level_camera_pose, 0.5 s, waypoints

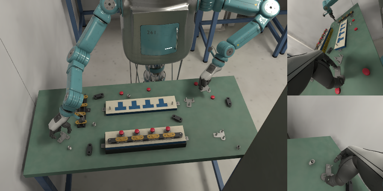R -396 1123 678, 0 100 0, -90 0 -43, 34, tips 15 13 124, 16 80 125, 6 43 74. L 316 1101 962, 2 100 -2, 71 0 70, 25, tips 15 -20 124, 15 -74 125, 6 -45 63. Base. Camera 1170, 0 78 63, 100 1 0
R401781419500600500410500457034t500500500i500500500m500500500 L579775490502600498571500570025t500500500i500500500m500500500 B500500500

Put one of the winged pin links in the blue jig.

Rm500500499 L554775483501600495598500518009t501490499i501511498
